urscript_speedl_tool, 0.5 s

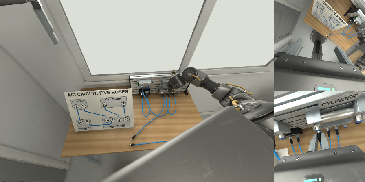R 223 649 553, -4 87 49, 100 0 8, 13. L -255 130 243, 0 100 0, 89 0 46, 110. Base. Head -27 51. Camera 808, 0 78 63, 100 0 0

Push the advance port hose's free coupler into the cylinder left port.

speedl(in_tool([0.021, -0.001, 0.011, 0.00, 0.00, 0.00]), a=5) # right
rq_move(231) # right
speedl(in_tool([0.000, 0.000, 0.000, 0.00, 0.00, 0.00]), a=5) # left
rq_move(0) # left
set_base([0.000, 0.000, 0.000])
set_head([0.00, 0.00])
